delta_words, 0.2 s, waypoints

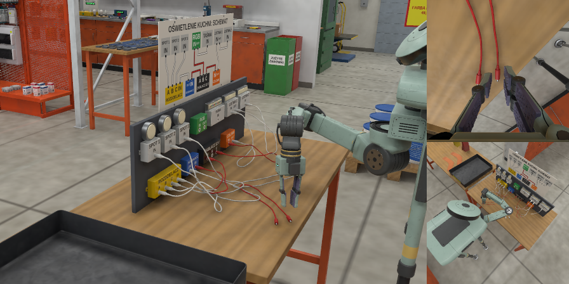R 265 667 1382, 2 99 -12, 99 0 17, 22. Base. Camera 729, 1 32 95, 100 -3 0

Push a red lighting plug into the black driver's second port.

R down 28 away 1 tipaway 0
